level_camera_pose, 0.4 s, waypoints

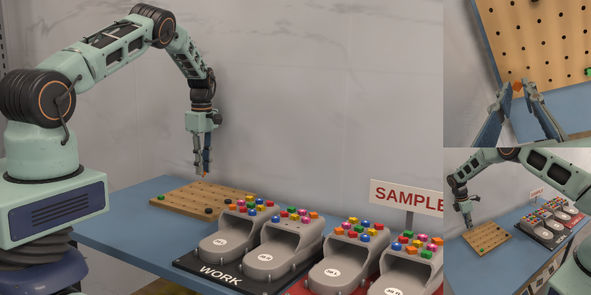R -62 457 1520, 1 100 0, -60 0 -80, 22. Base. Camera 536, 0 25 97, 100 1 0
R485614630501600500440500420022 B500500500

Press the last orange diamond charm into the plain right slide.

R499605596500600499440500420013
